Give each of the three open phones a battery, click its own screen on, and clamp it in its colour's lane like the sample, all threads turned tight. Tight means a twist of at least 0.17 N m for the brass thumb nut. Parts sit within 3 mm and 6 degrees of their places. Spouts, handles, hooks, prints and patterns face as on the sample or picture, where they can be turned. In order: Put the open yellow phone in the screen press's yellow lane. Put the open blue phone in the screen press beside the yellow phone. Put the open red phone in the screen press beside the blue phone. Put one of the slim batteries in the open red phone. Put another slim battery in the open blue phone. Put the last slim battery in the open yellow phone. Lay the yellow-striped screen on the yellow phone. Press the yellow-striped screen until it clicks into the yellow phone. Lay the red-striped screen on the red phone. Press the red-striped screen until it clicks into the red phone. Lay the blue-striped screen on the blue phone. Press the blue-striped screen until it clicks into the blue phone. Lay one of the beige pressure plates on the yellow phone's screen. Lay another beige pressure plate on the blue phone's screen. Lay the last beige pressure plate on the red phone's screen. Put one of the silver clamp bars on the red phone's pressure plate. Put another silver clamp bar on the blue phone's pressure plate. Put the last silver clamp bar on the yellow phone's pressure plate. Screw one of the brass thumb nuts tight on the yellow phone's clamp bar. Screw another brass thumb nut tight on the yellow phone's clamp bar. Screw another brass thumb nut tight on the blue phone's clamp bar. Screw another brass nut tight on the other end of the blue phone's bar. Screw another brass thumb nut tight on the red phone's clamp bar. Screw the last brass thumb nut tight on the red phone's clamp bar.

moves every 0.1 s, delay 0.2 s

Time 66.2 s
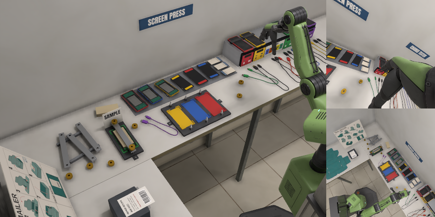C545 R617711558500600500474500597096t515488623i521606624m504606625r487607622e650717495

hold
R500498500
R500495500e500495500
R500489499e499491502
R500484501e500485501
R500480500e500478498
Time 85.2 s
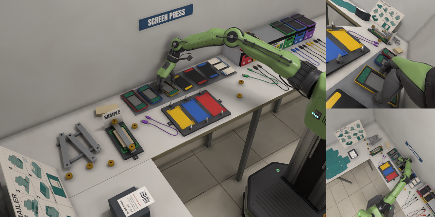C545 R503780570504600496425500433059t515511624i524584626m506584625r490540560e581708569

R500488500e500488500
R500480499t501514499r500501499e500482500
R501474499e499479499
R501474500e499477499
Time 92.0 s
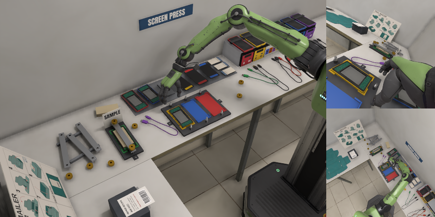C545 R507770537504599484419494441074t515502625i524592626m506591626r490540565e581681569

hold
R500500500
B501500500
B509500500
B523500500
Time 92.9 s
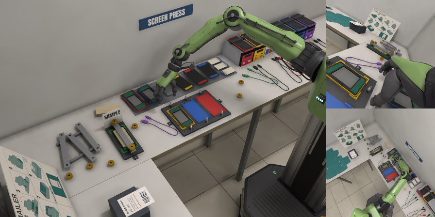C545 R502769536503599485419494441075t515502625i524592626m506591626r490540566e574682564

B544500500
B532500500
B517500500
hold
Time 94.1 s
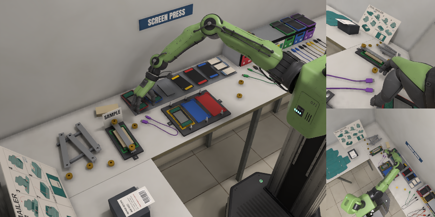C545 R477770520504599485419494441075t515502625i524592626m506591626r490540566e551682550

R498503530502499500500
R499504537503499501500
R501505540504500500500
R504505541504500500500
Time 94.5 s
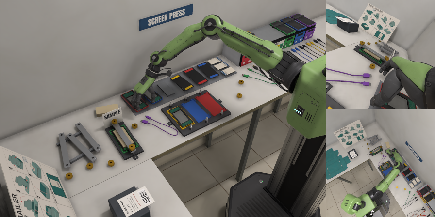C545 R476770528504599487420495441075t515502625i524592626m506591626r490540566e552684552

R506505540503500500500
R508505539503500500500
R508504532503500499500
R506502522503500499500
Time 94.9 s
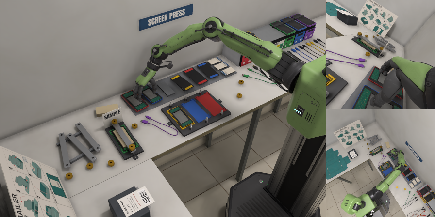C545 R478773546503600492420498440075t515502625i524592626m506591626r490540566e555688555

R502501511
hold
R500500500
hold
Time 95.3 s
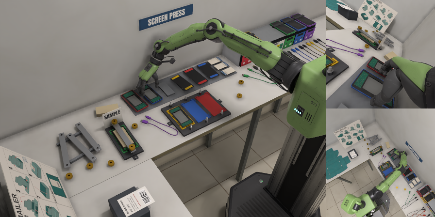C545 R481774557504600495420500440075t515502625i524592626m506591626r490540566e556691556

hold
R500502499
R500505499e500506500
R500505500e500507500
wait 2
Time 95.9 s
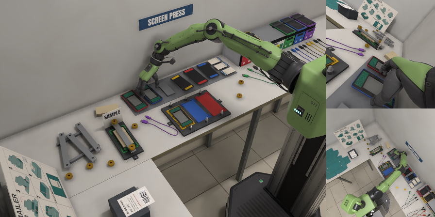C545 R481774557504600496420501440075t515502625i524592626m506591626r490540566e556692556

hold
hold
hold
R501504501501500501500
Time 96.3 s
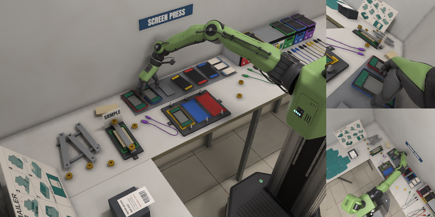C545 R481775557504600495420500440075t515502625i524592626m506591626r490540566e556692556

R502508501502500502500
R501509501502500502500
R501508500502500502500
R500506499502500502500
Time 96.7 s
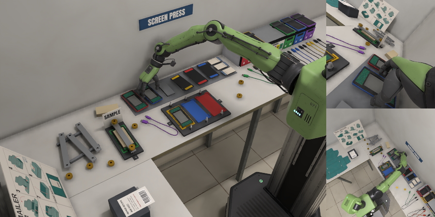C545 R481777557503600497420500440075t515502625i524592626m506591626r490540566e556693557

R500504499
R500502500501500501500
hold
hold
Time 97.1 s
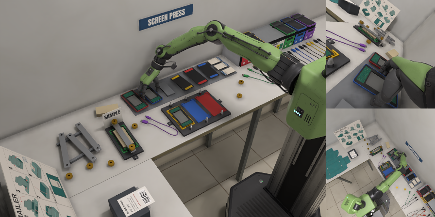C545 R481780557500600499420500440075t515502625i524592626m506591626r490540566e557693557

Rt500503500i500497500m500496500
Rt500504500m500495500
Ri500497500
Rt500504500i500497500m500495500
Rt500504500i500497500m500495500
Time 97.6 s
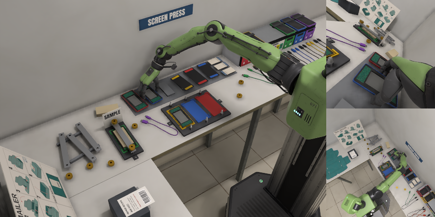C545 R481780557500600500420500440069t515505625i524589626m506588626r490540566e557694557

Ri500496500m500499500
Rt500499500
Ri500496500
Rt500504500i500499500m500497499
Rt500511500i499498500m500494499r500500497
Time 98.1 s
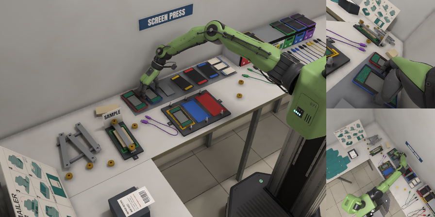C545 R481780557500600500420500440065t515506625i524586626m506586626r490540566e557694557

Rt501516500i499497500m500493499
Ri499496500r500500497
Rt500513499i500494500m500493499r500500497
Rm500492499
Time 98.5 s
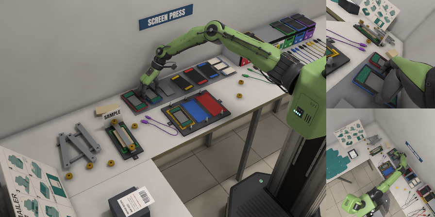C545 R481780557500600500420500440063t515507625i523586626m506585625r490540564e557694557

Rr500500497
Rr500501497
hold
Rr500501497
hold
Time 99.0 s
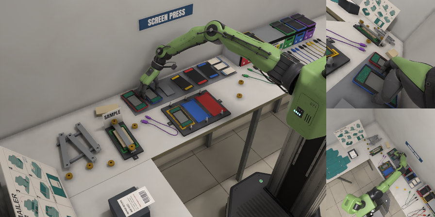C545 R481780557500600500420500440063t515508624i524585626m506585625r490540560e557694557

hold
R500498499r500501499
R500494499e499494500
R501488499e500488500
R501483499e500483500
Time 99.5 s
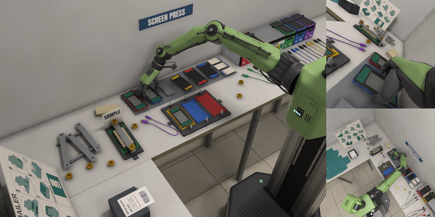C545 R481780557500600500420500440063t515508624i524585626m506585625r490542557e557694557

R501478500e499480499
R501473500e499478499
R501472500e499477499
R501473499e499477499
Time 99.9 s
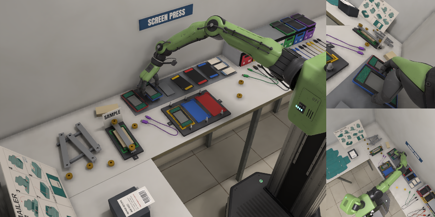C545 R481774557500600500420500440063t515508624i524585626m506585625r490542556e557686557

R502476499501500500500e499478499
R502477499e500478500
R502476499e500478500
R501477499e500479500
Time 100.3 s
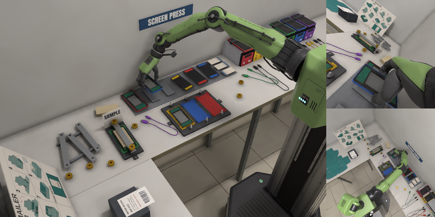C545 R481762557500600499420500440063t515508624i524585626m506585625r490542556e557676557

R501476499e500478500
R502477499e500479500
R502477499e500479500
R501476500e500478500
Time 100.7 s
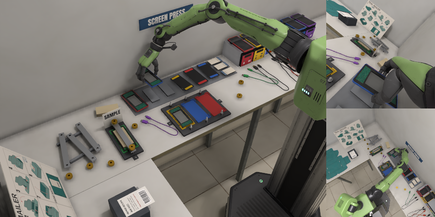C545 R481752557501600499420500439063t515508624i524585626m506585625r490542556e557666557

R501476500e500478500
R502477499e500478500
R502478499e501479500
R501481499e501479501
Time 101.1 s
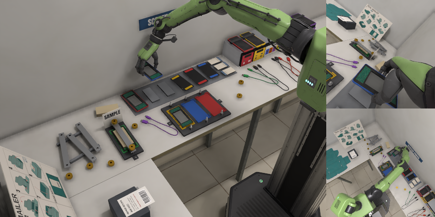C545 R481743557501600499420500440063t515508624i524585626m506585625r490542556e557656557

R501487499e501484501
R501494500e501493501
hold
hold
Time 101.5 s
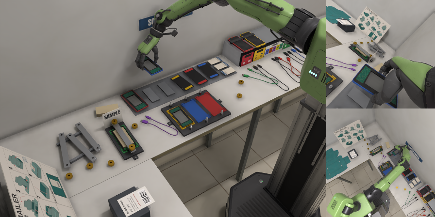C545 R481734557500600500420500440063t515508624i524585626m506585625r490542556e557647557

hold
hold
R500500499
R504507495
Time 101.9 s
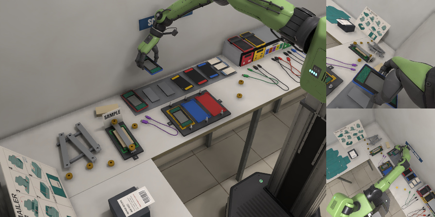C545 R481734557500600500420500440063t515508624i524585626m506585625r490542556e557647557

R510517490501500499500
R517528484502501498500
R523534480502501498500
R527536478503501498500
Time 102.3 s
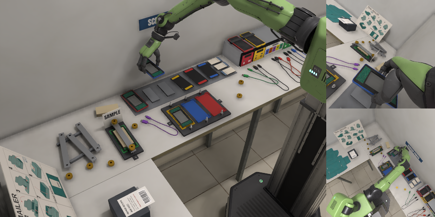C545 R484739554501600501420501440063t515508624i524585626m506585625r490542556e557648558

R530534477504501498500
R533532477504501498500t501513500r500501499
R535529477504502499500
R537525478504502499500
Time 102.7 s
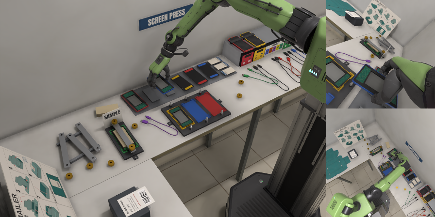C545 R496755545505600506419507442063t515508624i524585626m506585625r490542556e559650559

R539522478504502499500
R541519479504503499500
R544515480504503498500
R545511481504503498500
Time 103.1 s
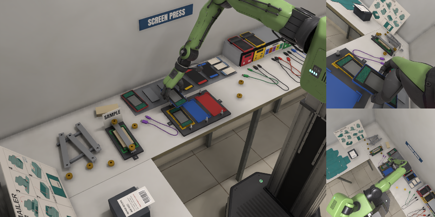C545 R513766535506599512417512445063t516508625i524585626m506585625r490543555e562653561

R545507482505503498500
R537503486504502498500
R527501491502501498500
R514501496
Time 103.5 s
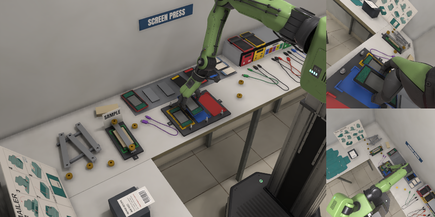C545 R532770527510598518415518450063t516507625i524585626m506585625r490543555e565655564

R504500499500500499500
hold
hold
hold
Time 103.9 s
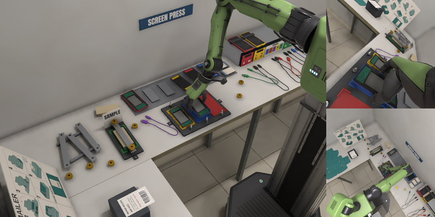C545 R538770525511597519415520451063t516508625i524585626m506585625r490543555e567656565

hold
R499501501500499500500
R498502503
R498504503497499502500
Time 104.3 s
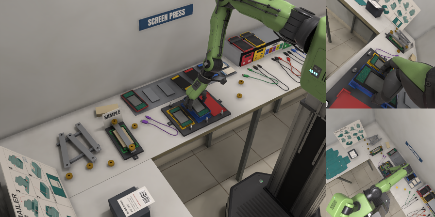C545 R537770525512597519415520451063t516508625i524585626m506585625r490543555e566656565

R499506502493499504500
R501510503491500505500
R502513502491500506500
R501513501492500506500
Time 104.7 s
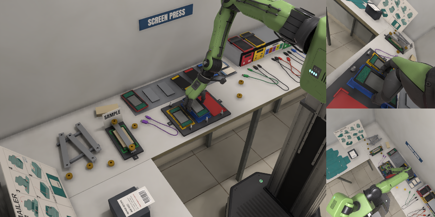C545 R536773526508599513416513448063t516508625i524585626m506585625r490543555e574660568

R500512500493500504500
R500509499495500503500
R500506499497500502500
R500502500498500501500
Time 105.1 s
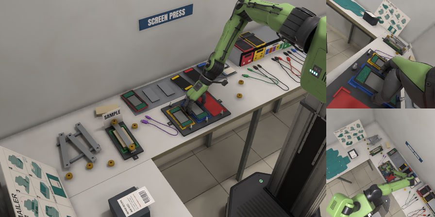C545 R537779527500600502415501447063t516507625i524585626m506585625r490543555e590673573

Rt500510500i500496500m500495500
R500500500t500503500i500499500m500498500
Rt500499500i500501500m500501500
Rt500498500i500503500m500502500
Rt500497500i500504500m500504500
